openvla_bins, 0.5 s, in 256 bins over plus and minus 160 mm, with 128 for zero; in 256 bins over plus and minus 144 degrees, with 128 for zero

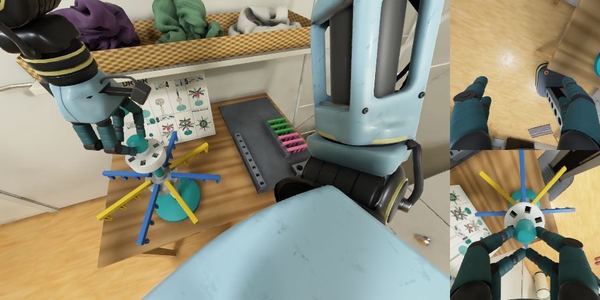R -195 -18 299, -2 59 81, -8 80 -59, 26, tips 19 -21 130, 19 21 131, -19 7 126, -19 -5 126. L -483 251 231, 0 59 81, 79 -50 36, 112, tips 19 66 131, 19 -66 131, -19 -66 131, -19 66 131. Base. Head -38 54. Camera 572, 0 -59 -81

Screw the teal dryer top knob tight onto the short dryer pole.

132 122 132 128 144 151 24 128 128 128 128 128 128 128 129 128 128 128 128 128 128 128 128 128 128 255 128 128 128 128 128 128 128 128 128 128 128 128 128 128 128 128 128
